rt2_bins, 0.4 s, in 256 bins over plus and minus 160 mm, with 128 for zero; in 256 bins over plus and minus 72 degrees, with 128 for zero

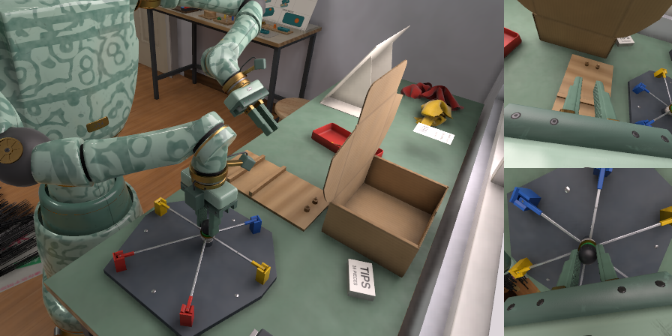R 541 -32 69, 1 0 -100, 99 -13 1, 26. L 500 250 161, 82 0 -57, 1 -100 1, 20. Base. Camera 863 -413 596, -42 68 -60, 81 58 9

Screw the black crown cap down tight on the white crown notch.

0 128 128 128 128 128 116 255 128 128 128 128 128 128 209 128 128 128
